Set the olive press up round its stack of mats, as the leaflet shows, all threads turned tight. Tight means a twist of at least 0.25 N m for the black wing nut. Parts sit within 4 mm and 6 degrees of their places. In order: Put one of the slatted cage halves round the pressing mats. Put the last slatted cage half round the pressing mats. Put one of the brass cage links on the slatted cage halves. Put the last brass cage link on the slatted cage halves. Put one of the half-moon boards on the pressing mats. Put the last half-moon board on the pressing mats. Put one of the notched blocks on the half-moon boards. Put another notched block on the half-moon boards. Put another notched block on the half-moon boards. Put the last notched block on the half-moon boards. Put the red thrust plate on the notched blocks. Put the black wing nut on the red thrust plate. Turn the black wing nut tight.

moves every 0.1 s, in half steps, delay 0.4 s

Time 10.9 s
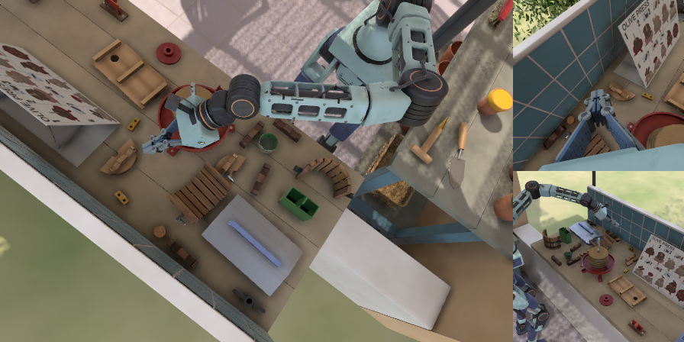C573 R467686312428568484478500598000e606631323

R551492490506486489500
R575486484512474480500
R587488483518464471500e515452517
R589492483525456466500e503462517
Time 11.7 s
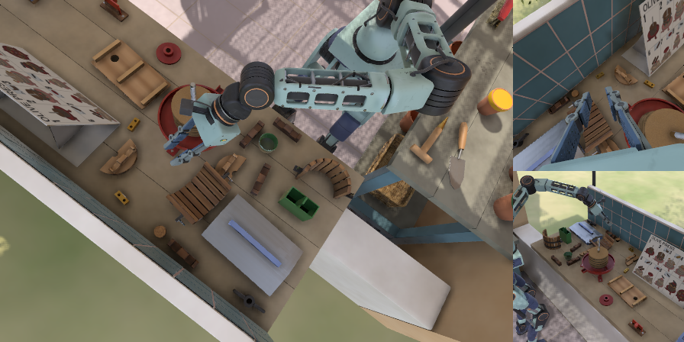C573 R487684308449583477453495588032e611620327

R568524485540454482500
R563534482544452484500
R555542481545452489500e505548476
R547548481544454495500
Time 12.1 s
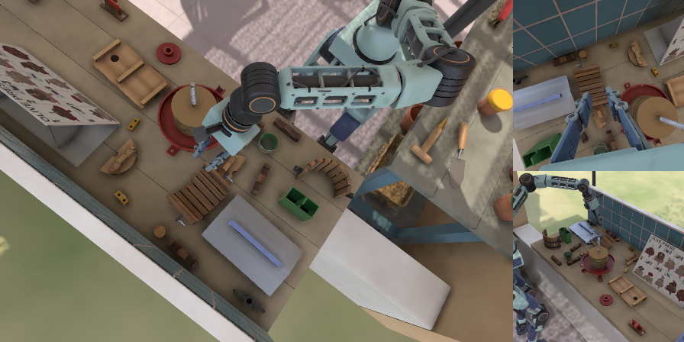C573 R504685305473595488425486564032e610618328

R543552480545454501500
R539554479544454505500
R537558477543454509500
R535562479542454515500
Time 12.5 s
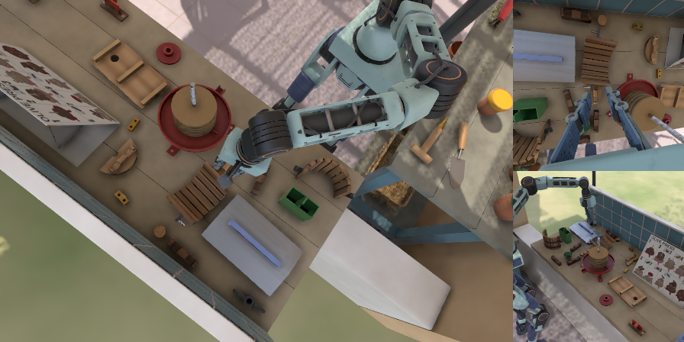C573 R516693301481597513406478527032e611627323

R535566477539452520500
R533570476536454524500e593588486
R531574476534456525500
R525580477529458526500
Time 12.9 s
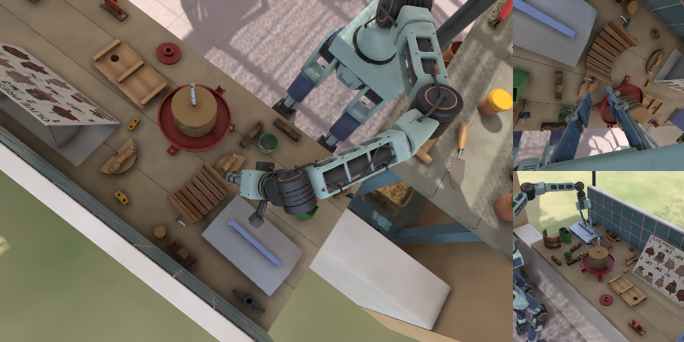C573 R523706296466587535406470485032e622640318

R518576483523464525500
R503562496513478517500
R489544504505492507500
R489522506
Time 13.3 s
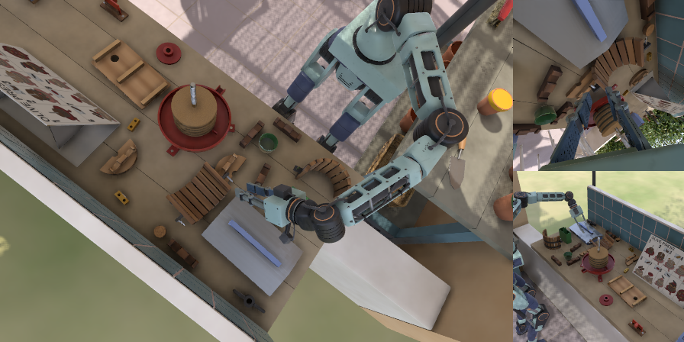C573 R530722290439569539424463447032e641660316

R495510503
hold
hold
R487506505500498498500
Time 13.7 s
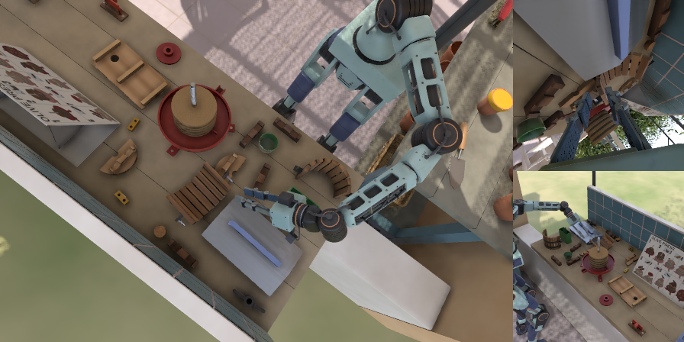C573 R529731290430561537432461437032e646670318

R473512513503498496500
R464516517503498496500
R464520517503496496500
R468524518503496496500
